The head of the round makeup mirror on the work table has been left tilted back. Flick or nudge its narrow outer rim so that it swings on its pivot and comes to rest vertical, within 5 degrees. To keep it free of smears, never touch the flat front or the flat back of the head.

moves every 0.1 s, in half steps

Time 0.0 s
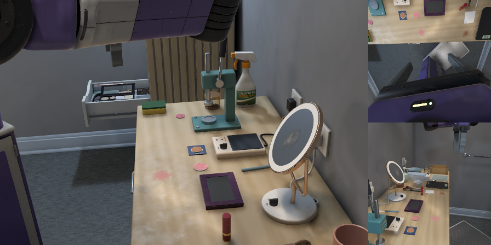C526 R453573494497600501528502404110e507532432

R498498498500500500494
R502510496500494498500e504492498
R507528493498488496483e509484493
R521546488495478492500e513492487
R539558481493470491489e518498478
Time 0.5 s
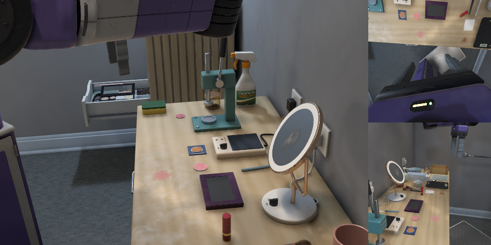C526 R456581492501600499540498408084e509530430

R552560474493468491500e522504472
R560556471493466489489
R560552469493466489500e525500466
R564548469493466489489e525492466
R566544471493466489500e523498466
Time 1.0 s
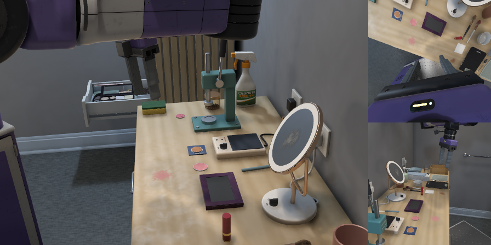C526 R474597484513599494566487426060e515530421

R568544470493466489489
R568544470493466489500
R568542470493466489489
R568542470493466489500
R568542470493466489497
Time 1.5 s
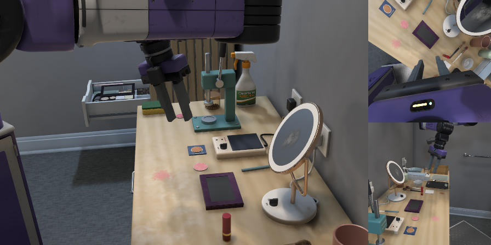C526 R493610477526596494585475453035e521531411

R568542472493466489500
R568542474493466489500
R568544476493466489500e513508465
R568544476493466489500
R562544479493468491500
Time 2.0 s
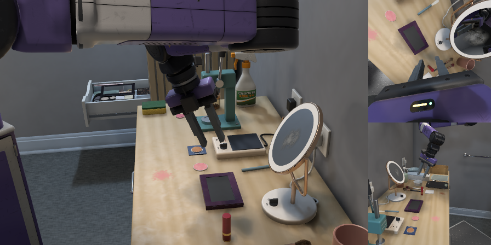C526 R513623470537593497592463485035e525532401

R555542486495472490500
R543534490495476492500
R530526494496482494500
R518516497498490496500
R506506500500496498500
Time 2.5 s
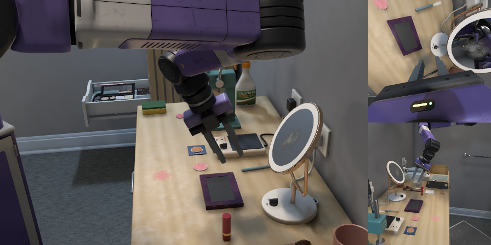C526 R522631468542591501591458502035e527532398

hold
hold
R496496498
hold
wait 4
R498494498
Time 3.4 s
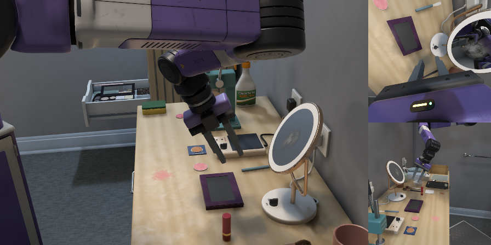C526 R522631468542591501591458502035e527532398

hold
hold
R510508499500500498500
R575558504501500490500
R645612508503500482500
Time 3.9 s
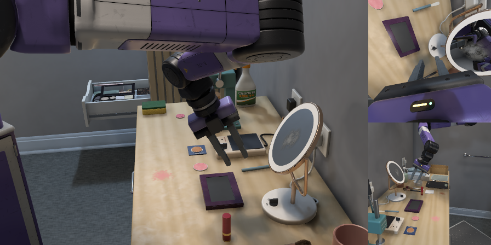C526 R529636469545589501589455502035e526535398

R661610503501500462500e473578518
R641570501503500434500e456584548
R580522502503498444500e465554539
R502486502503498484500
R442460499502500520500
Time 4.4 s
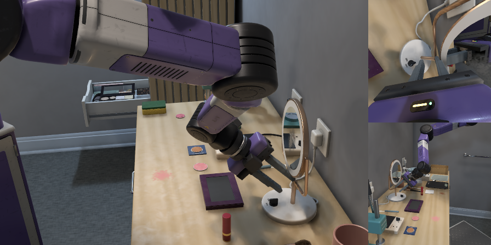C526 R556652469572569502569428502034e519549405

R395438496499500542500
R405450496499498538500
R454476498499498518500
hold
hold
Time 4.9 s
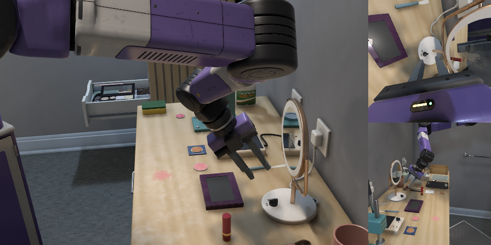C526 R539643469555584502584445502035e525540399

hold
R494496498500500500516
R478486498498500502500
R458474497498500504540
R436458497501502508539e504486500
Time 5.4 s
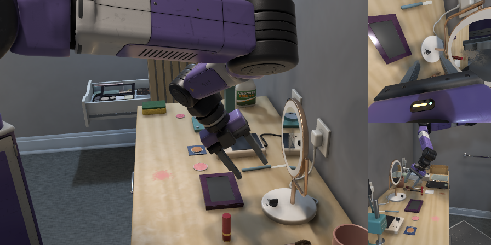C526 R533639469552585502585448503073e525538400

R424446498501502510540e504482500
R421438496499500510528e504472504
R426432498499500508510e503468510
R436432497499500508500e503470508
R446438498499500508500e502488500
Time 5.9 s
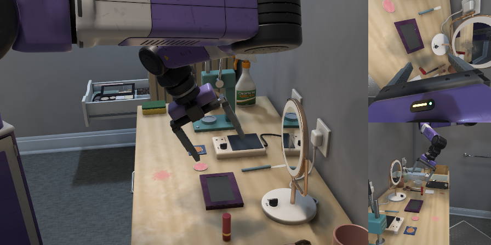C526 R513622468545589502589455503110e526531400

R460450497498500506500e502498496
R472464498498500504500e500506498
R486480499e502510494
hold
R498498498500500500500
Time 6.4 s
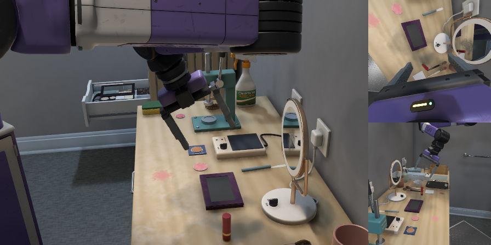C526 R509616468542591501591458503110e526532399

hold
hold
hold
hold
hold
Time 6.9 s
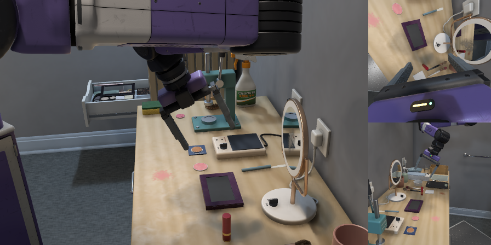C526 R508616468542591501591458503110e526532399

hold
hold
hold
hold
hold
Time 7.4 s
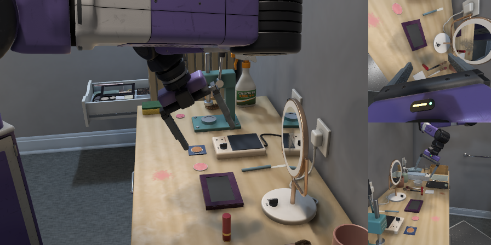C526 R508616468542591501591458503110e526532399

done
